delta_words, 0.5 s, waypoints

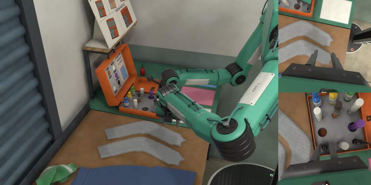R 58 947 1277, -34 93 12, 31 -1 95, 29. L 116 840 1014, 11 94 33, 95 0 -31, 47. Base. Camera 999, -2 55 83, 100 3 0

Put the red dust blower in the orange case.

R right 4 up 65 away 8 tipaway 0 L right 0 B500500500
